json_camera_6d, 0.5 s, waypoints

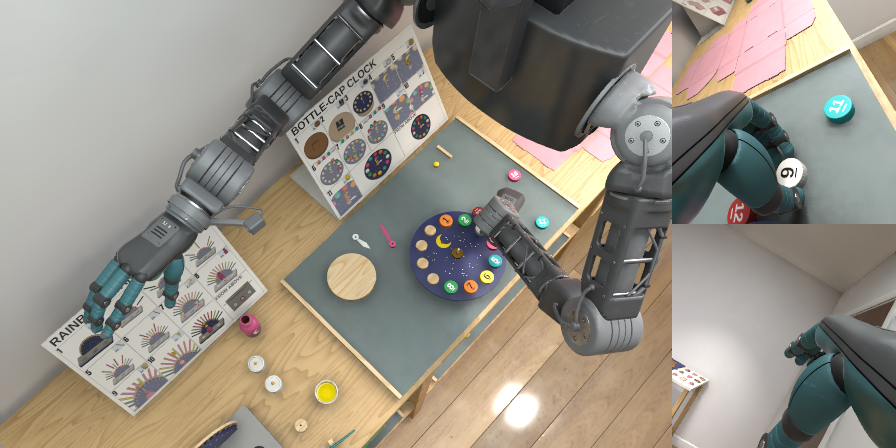R -267 122 837, -35 86 39, -49 18 -85, 96, tips 15 -12 123, 21 106 124, 4 106 125, -13 107 122. L 422 -11 1522, 7 41 91, -49 81 -32, 33, tips 15 -22 125, 23 -71 125, 6 -69 126, -10 -40 66. Base. Camera 1439, -8 -41 -91
{"right": {"position": [-0.267, 0.122, 0.837], "rotation": [0.799, 0.484, -0.356, -0.491, 0.185, -0.852], "gripper": 0.096, "thumb": [0.015, -0.012, 0.123], "index": [0.021, 0.106, 0.124], "middle": [0.004, 0.106, 0.125], "ring": [-0.013, 0.107, 0.122]}, "left": {"position": [0.422, -0.011, 1.522], "rotation": [0.867, 0.423, -0.262, -0.492, 0.808, -0.323], "gripper": 0.033, "thumb": [0.015, -0.022, 0.125], "index": [0.023, -0.071, 0.125], "middle": [0.006, -0.069, 0.126], "ring": [-0.010, -0.040, 0.066]}, "base": [0.000, 0.000, 0.000]}

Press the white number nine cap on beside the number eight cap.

{"right": {"position": [-0.267, 0.122, 0.837], "rotation": [0.799, 0.484, -0.356, -0.491, 0.184, -0.852], "gripper": 0.096, "thumb": [0.015, -0.012, 0.123], "index": [0.021, 0.106, 0.124], "middle": [0.004, 0.106, 0.125], "ring": [-0.013, 0.107, 0.122]}, "left": {"position": [0.422, -0.010, 1.523], "rotation": [0.868, 0.423, -0.261, -0.492, 0.808, -0.323], "gripper": 0.012, "thumb": [0.015, -0.032, 0.123], "index": [0.023, -0.065, 0.125], "middle": [0.006, -0.062, 0.124], "ring": [-0.010, -0.040, 0.066]}, "base": [0.000, 0.000, 0.000]}
